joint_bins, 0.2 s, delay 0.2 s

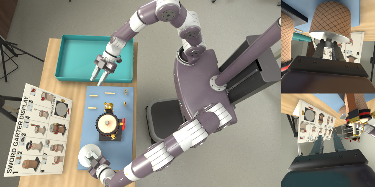R joints 4 27 6 111 -81 -39 45, 566 -83 1082, 58 58 -57, -71 70 -1, 34. L joints 23 71 4 64 -104 -54 52, 657 253 902, 53 -62 -57, 76 65 0, 29. Torso joints 731. Base. Camera 464 315 1942, -11 -33 -94, -99 16 6

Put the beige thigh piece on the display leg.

128 128 128 128 128 128 128 93 128 117 128 136 125 127 133 51 128 128 128 128
